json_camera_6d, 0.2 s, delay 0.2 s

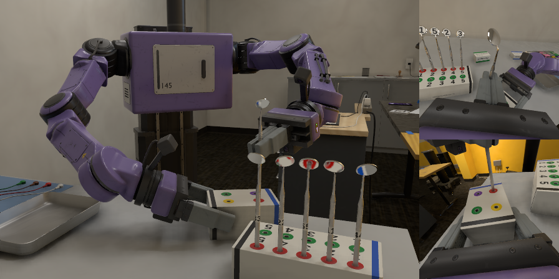R 23 125 667, 94 32 14, 7 22 -97, 84. L 81 16 626, -66 41 -63, -72 -15 67, 4. Camera 1104, 0 -98 -22
{"right": {"position": [0.023, 0.125, 0.667], "rotation": [0.344, -0.922, -0.178, 0.075, 0.216, -0.974], "gripper": 0.084}, "left": {"position": [0.081, 0.016, 0.626], "rotation": [-0.181, -0.901, -0.394, -0.725, -0.148, 0.673], "gripper": 0.004}}

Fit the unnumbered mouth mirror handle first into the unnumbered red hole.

{"right": {"position": [0.023, 0.125, 0.667], "rotation": [0.345, -0.922, -0.178, 0.075, 0.216, -0.974], "gripper": 0.068}, "left": {"position": [0.081, 0.028, 0.628], "rotation": [-0.182, -0.901, -0.393, -0.727, -0.146, 0.671], "gripper": 0.000}}
